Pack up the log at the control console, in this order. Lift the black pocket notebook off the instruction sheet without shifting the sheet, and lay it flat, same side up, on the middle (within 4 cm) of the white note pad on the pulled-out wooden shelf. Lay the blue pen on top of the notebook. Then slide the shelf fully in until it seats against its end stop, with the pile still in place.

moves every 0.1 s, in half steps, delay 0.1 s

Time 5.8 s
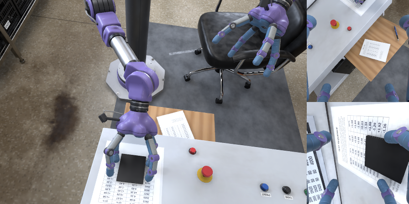C562 R496675284491555417574559531138t500421679i579500679m500579679r421500679 L587634370454567441411470535195t500610679i610500679m500390679r390500679

R499514494
hold
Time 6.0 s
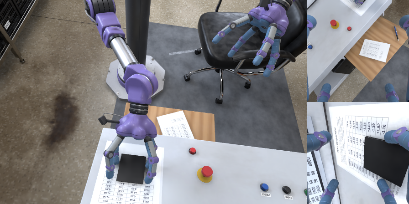C562 R495677283491554417574559531138t500421679i579500679m500579679r421500679 L587634370454567441411470535195t500610679i610500679m500390679r390500679

hold
hold
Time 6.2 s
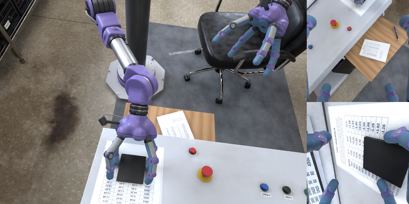C562 R495677283491555417574559531137t500421679i578499679m499578679r421500679 L587634370454567441411470535195t500610679i610500679m500390679r390500679

Rt500510500i490501500m501490500r510500500
Rt500513500i488501500m501488500r512500500
Rt500512500i488501500m501488500r512500500
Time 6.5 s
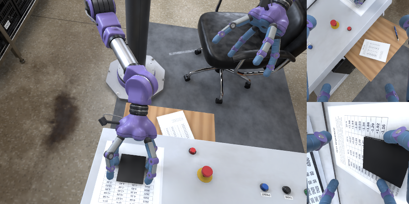C562 R495677283491555417574559531133t500424679i576499679m499576679r423500679 L587634370454567441411470535195t500610679i610500679m500390679r390500679

Rt500501500i496501500m501496500r503500500
Rt500504499i490501499m501490499r508500499
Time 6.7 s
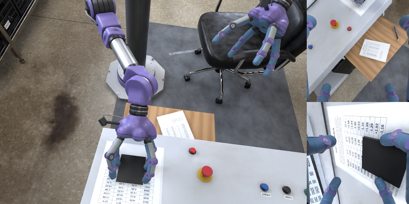C562 R495678283491555417574559531116t500433679i569499679m499569679r432500679 L587634370454567441411470535195t500610679i610500679m500390679r390500679

Rt500509499i485501498m501485498r514500498
Rt500511499i482502498m501483498r516500498
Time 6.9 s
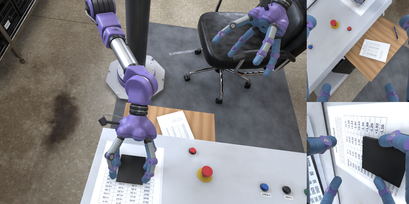C562 R495678283491555417574559531114t500433678i567498679m499567679r434500679 L587634370454567441411470535195t500610679i610500679m500390679r390500679

Rt500499501i498504500m503498500r497500501
R500496500i500505500
